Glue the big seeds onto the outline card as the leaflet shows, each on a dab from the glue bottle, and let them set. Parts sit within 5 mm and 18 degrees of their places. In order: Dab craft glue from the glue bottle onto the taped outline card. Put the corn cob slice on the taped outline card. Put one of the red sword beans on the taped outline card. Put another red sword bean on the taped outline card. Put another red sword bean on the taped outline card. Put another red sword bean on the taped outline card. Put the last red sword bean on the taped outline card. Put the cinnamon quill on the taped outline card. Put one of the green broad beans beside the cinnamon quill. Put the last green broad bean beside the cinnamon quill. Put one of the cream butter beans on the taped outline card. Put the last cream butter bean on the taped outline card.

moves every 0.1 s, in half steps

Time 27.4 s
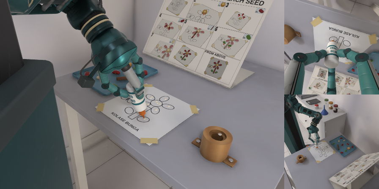C531 R497568367540589522451500587029t500478652i520512652m480511652e456496308

R497502506i496495498m502496499
R484492519i496495498m502496499
R469484533i496495498m503496499
R456488544i496495498m503495498
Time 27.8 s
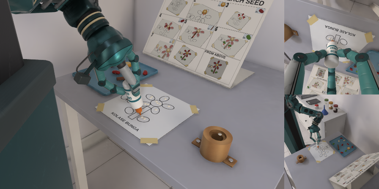C531 R494567371540589522451500587029t500478652i520512652m480512652e457497310

R454500544i496495498m503495498
R469510529i496495498m503495498
R489514511i496495498m503496498
R500510500i496495498m502496498
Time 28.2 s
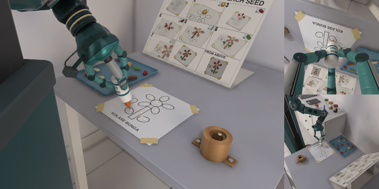C531 R487568377540589522451500587029t500478652i520512652m480511652e459497317

R502502500i496495498m502496499
R504490520t500504499i496495498m503496499
R506482545i496495498m503495499
R509488559t500505498i496495498m503495498
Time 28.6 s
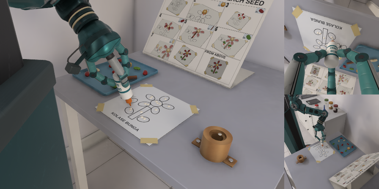C531 R488567380540589523451500587029t500478652i520512652m480511652e458498320

R509502559t500506498i496495498m503495498
R507510539i496495498m502495498
R501514514t500505498i496495498m502496498
Ri496495498m503495498
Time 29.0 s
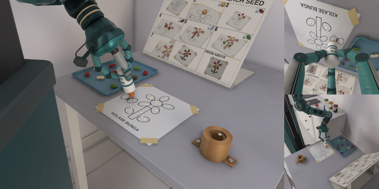C531 R489569390540589522451500587029t500478652i520512652m480511652e458498329

R498500500i496495498m503495499
R491492507i496495498m502495499
R482482521i496495498m502495499
R473488528i496495498m503495498
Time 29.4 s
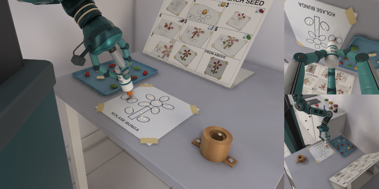C531 R487567391540589522451500587029t500478652i520512652m480512652e458497330

R474500526i496495498m503495498
R483510515i496495498m503495498
R494514503i496495498m502495499
R500510500i496495498m502496499
